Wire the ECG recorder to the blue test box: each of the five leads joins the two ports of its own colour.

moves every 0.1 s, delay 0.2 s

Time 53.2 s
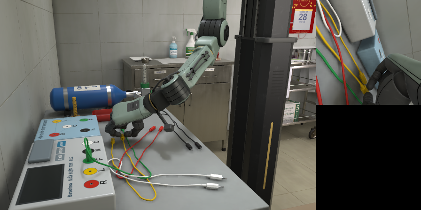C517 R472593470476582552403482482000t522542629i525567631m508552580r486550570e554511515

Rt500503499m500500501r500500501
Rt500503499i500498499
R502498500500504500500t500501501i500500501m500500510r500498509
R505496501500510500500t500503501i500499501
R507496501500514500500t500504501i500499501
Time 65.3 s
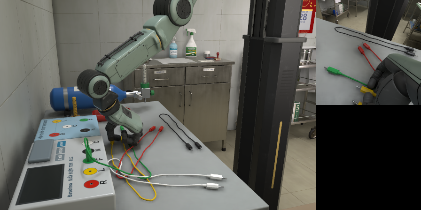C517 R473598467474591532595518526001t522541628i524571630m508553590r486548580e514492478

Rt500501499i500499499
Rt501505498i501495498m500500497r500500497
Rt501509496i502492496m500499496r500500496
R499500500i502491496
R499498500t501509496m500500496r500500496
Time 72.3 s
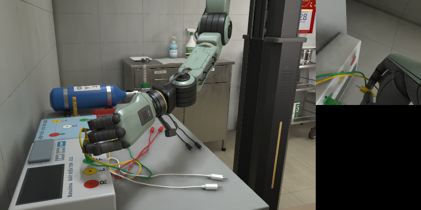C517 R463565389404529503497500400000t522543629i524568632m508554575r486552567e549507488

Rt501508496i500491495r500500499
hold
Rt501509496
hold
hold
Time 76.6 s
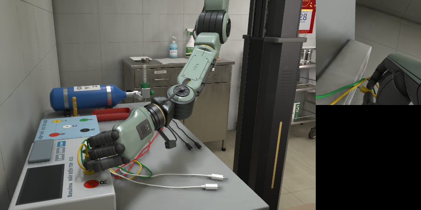C517 R464573389406533502497499400000t522543629i524568632m508554575r486552566e548506485

R501502500
hold
R500501500500500499500t502510495i502489494r500500501
Rt502512494i502488493
Rt503514493i503486492
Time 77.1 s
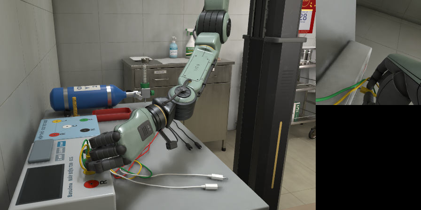C517 R464573389406534502497499400000t521543629i524568632m508554575r486552566e548506485

Rt503515492i503485491
Rt503517491i503483490
Ri503482489
Rt503517491
Rt503517490
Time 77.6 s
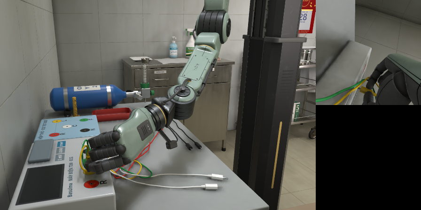C517 R464573389406534502497498400000t521544629i527569632m508554575r486552567e548506485

Rt504515492i503483490
Rt503511494i502488493r500500499
Rt503509496i502490495
hold
Rt503512494i503487493m500500501r500500501
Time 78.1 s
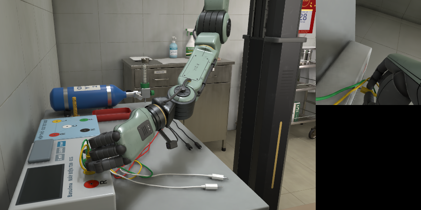C517 R464573389406534502497499400000t521543629i524568632m508554575r486552567e548506485

R500500500t504517491i504482489
Rt504521488i504479486
R500502500500500498500t504523486i504477484
R500504500500500496500t504519489i504481487m500500499r500500499
R500506501500500495500t504518490i504481488
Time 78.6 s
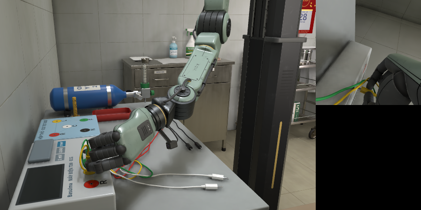C517 R464573389406535502497499400000t521543629i524568632m508554576r486552568e548506485

R500507501500500495500t504521488i504479486
R500507501500500495500t505523486i505477484
R501508502500500495500t506525484i506475482
R502509503500500496500t507526483i506474481r500500501
R501511503501500497500
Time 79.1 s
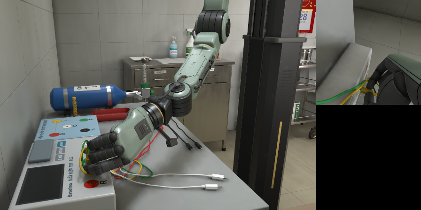C517 R464575389409542502497498400000t520544629i524568632m508554575r486552567e548506486

R501512503501500498500
R501511503
R502512503
R502514503
hold
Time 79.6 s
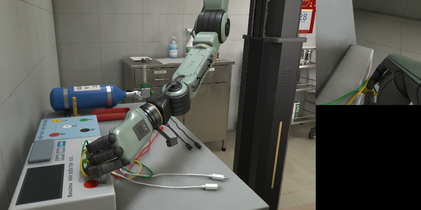C517 R464577389411545501497498400000t519544629i524569632m508554575r486552568e547505485

hold
R501511502t508526484
R501506502t507523486i505477483m500500502r500499501
R501500502t506511493i503488491m500499507r500498505
R500500501t504498499i500501497m500498510r500497508
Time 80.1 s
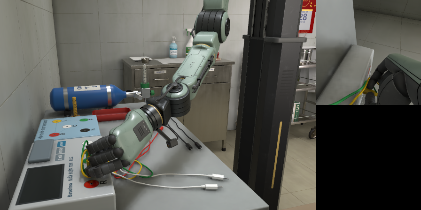C517 R464577389411545502497498400000t518544629i524569633m508554575r486552568e547506485

R498499500t504494500i499505498m500500507r500499507
R498494499i499506499m499500507r500499507
R497489498500500500500t502495501i499506500m499500506r500499505
R497492498t500498500i499504500m500499504
Rm500500502
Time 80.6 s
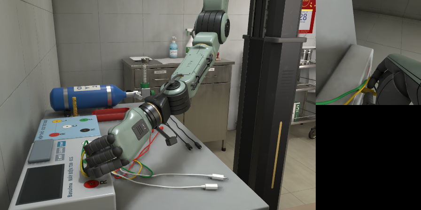C517 R463575389411546502497499400005t522539628i524573630m508553587r486549578e548506486

Rt499501500
hold
Rt500502500
Rt500504500i500496500
R500500500
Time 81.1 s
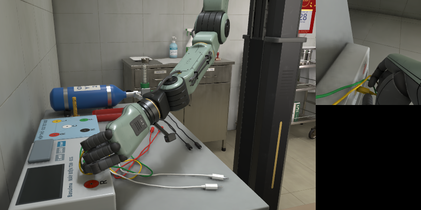C517 R463574388411546502497499400007t522538629i524576630m508552590r486548580e547506486

Rt500498500i500495500
Ri500495500
hold
Ri500495500
Ri500495500
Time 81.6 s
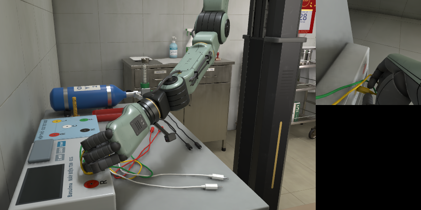C517 R463574388411546502497499400004t522538629i524570631m508552590r486548580e547506487

Ri500495500
Rt501505498i501497498m500500499
Rt501513495i502491494m500500497r500501497
Rt502520491i503485490m500500496r500500496
Rt502520491i503483490m500500496
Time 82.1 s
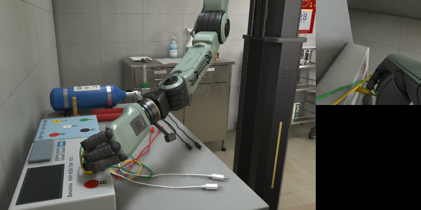C517 R463574388411546502497499400001t522538628i525566631m508552589r486548580e547506486

Rm500500496r500500497
Rt502517492i502484490m500500496r500500497
Rt502513494i502487493m500500496r500500497
Rt502509496i501491495m500500496r500501497
Rt502511495i500489494m500500496r500501497
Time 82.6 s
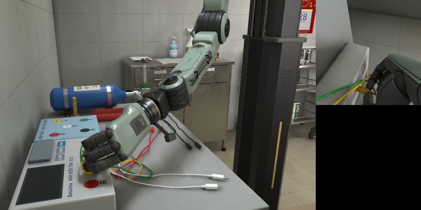C517 R463574388411546502497499400000t522541628i526566631m508552583r486549574e547506487

Rt502513494i498487492m500500496r500501497
Rt503515493i501485491r500501497
Rt503517491i500483489m500501498r500501497
Rt503519490i498482488r500501498
Rt505520490i503481488m500501499r500501499
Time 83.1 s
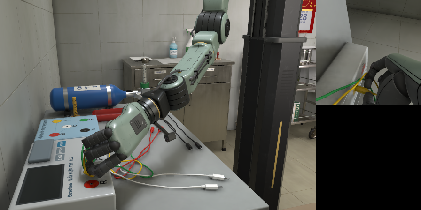C517 R463574388411546502497498400000t520542629i528566632m508553577r486550569e547506487

Rt506521489i504480487
Rt507525485i505477483
Rt507526484i505476482
R500501501
R501503502
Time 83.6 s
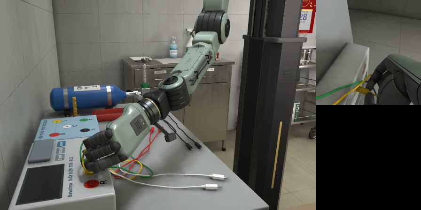C517 R463574388411546502497499400000t519542629i525565631m508554576r486551568e547506486

R501505502
R501507503500500499500
R501509503
R501510503
R501512503
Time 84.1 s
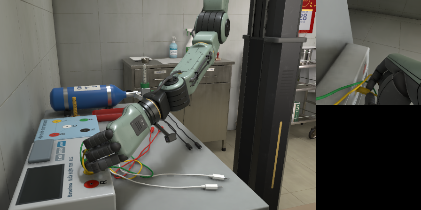C517 R463574388411546502497498400000t518543628i525565631m508554576r486551568e547506486

R501514503
hold
hold
R501506503
R501500504
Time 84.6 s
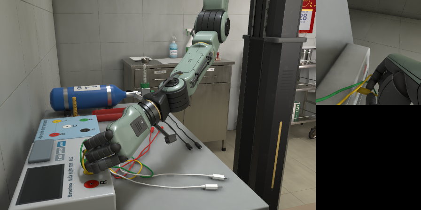C517 R463575388411546501497497400000t516543628i525565631m508554576r486551568e547505485

R501501504501500499500
R502504505
R502507505501500499500
R502509505
R502511505501500498500
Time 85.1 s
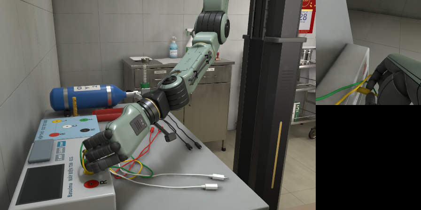C517 R463574389412547502497498400000t517543628i525565631m508554576r486551568e547506487

R503513505
R503515506
R502516506
R502518506
R502520506
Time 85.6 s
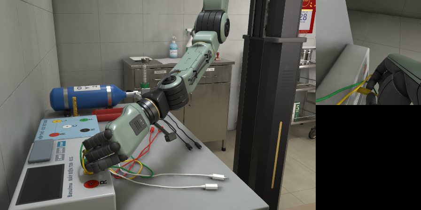C517 R463575388412548501497497400000t516543628i525566631m508554576r486551568e547506486

hold
hold
hold
R502508506t512523488i505477484m500500501
R502500506502500499500t509512494i502490492m500499506r500498505
R502499505t509497500i500505497m500499510r500499506
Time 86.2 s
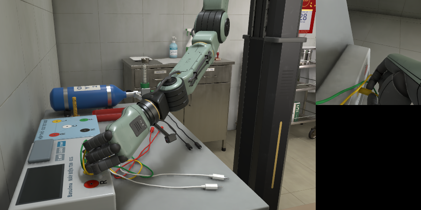C517 R463575389413549501497497400000t513544627i525566632m508554576r486551568e547506486

Rt508492502i499510499m500499508r500497509
Rt506491502i499511500m500500504r500498508
Rt503494501i499509500m500500503r500499506
Rt501498500i499506500
Rm500500504
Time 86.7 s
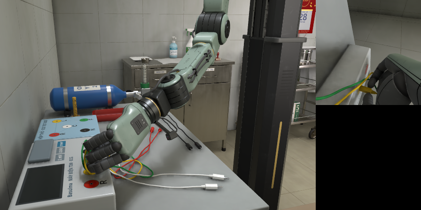C517 R464575390413549502497499400009t522536629i524576630m508552585r487548578e548507488

R499500499t500501500i500501501
R499500499i500500501
Ri500499501
Ri500499500
Ri500498500
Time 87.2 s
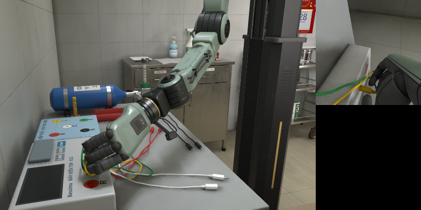C517 R464575390413549502497499400011t523536629i523579631m508552590r486548580e548506488

hold
hold
Ri500499500
R503498500
R509496500
R515490500
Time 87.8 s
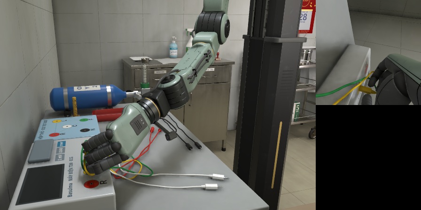C517 R464575390413549502497499400009t523536629i523577631m508552590r486548580e548507488

R518482501
R515482500
hold
R500499500
hold
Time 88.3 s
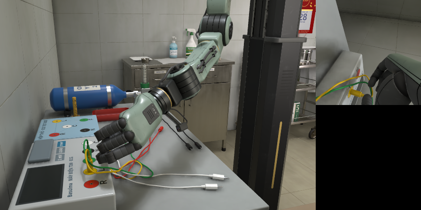C517 R471568389413549502497499400009t523536629i523577631m508552590r486548580e552508493

R500500500
R506497501t499502500i500496500
R516492501499501500500t500504500i501495500
R522488504496505499500t500504500i501495500
R524487509493510499500i501495500
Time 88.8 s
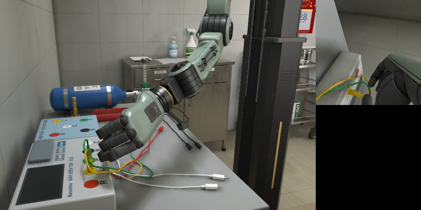C517 R473567390413549502497499400007t522537629i524575631m508552590r486548580e554509495

R518489515491513499500i501495500
R508493521489514498500t499502500i500495500
R501496523489515498500t499503500i500495500
R497499523489515498500t500504500i500495500
R495500522489515498500t500505500
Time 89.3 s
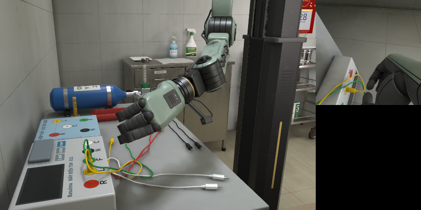C517 R482562398416553512476483404000t522541629i525567631m508552590r486548580e558510502

R495500521490515498500t500505500
R496499519490515498500t500505500
R496499518489515499500t500502499
R496499518489515499500t501506496i501493496m500500499r500500498
R496499518490515498500t501502498i501496498m500499496r500500496
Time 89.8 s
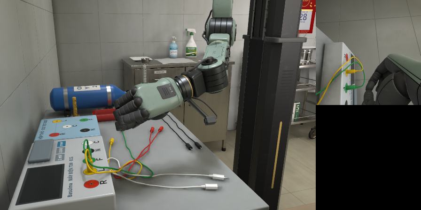C517 R480562410424560522450466421000t522547629i525564631m508552590r486548580e559510504

R496499518490516498500
R496499518489516498500m500500496r500500496
R496499517489515498500m500500497r500501497
R496499517490515498500i500498499m500501497
R496499517490515498500t500501499
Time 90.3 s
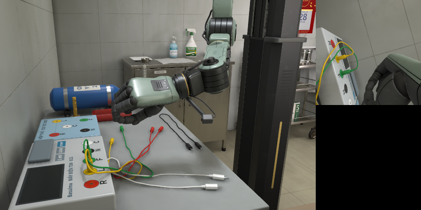C517 R478562421434569529429453448000t522547628i525562631m508552585r486548575e559510503

R496499517490515498500r500500499
R496500517490515498500i500499499
R496500517489515498500
R496499518489515498500
R496499518490515498500
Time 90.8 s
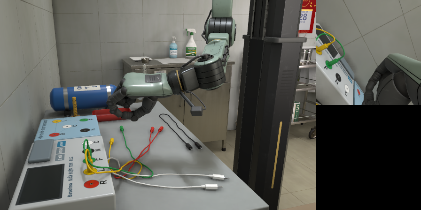C517 R477562430445578531416449481000t522547628i525562630m508553583r486549573e558510502

R496500518490515498500
R496501518489515497500
R496501518489515498500
R496502518490515498500
R496503518490515498500
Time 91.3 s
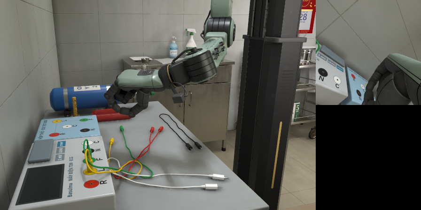C517 R475562440458586527414453517000t522547628i525563630m508553583r486549573e557510503

R496504518489515498500
R496505518489514498500
R496507518490514498500
R496509518490515498500
R496511517489515498500
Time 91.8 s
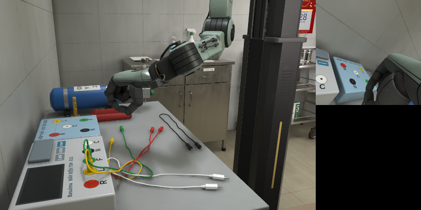C517 R473565450468593518421463549000t522547628i525563630m508553583r486549573e556510504

R497513516489515498500
R497515516489515497500
R497517515489515497500
R497519515490515498500
R497522514490514498500
